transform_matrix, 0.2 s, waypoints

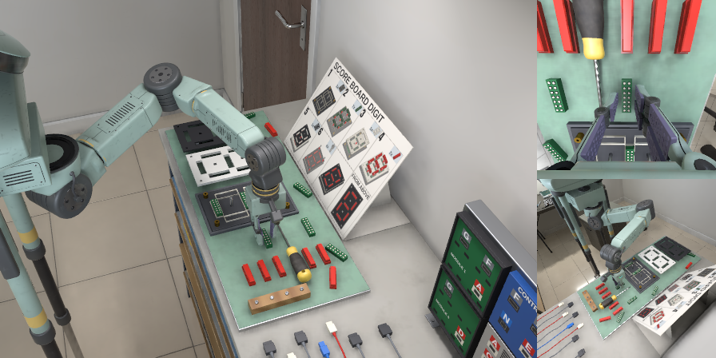R 670 -153 40, 0 0 -100, -100 1 0, 26. Base. Camera 333 -1082 1115, 26 69 -67, 94 -34 0
matrix: -0.007 -1.000 0.003 0.670 -1.000 0.007 0.002 -0.153 -0.002 -0.003 -1.000 0.040; gripper: 0.026
base: 0.000 0.000 0.000

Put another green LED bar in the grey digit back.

matrix: 0.001 -1.000 0.003 0.670 -1.000 -0.001 0.001 -0.153 -0.001 -0.003 -1.000 0.036
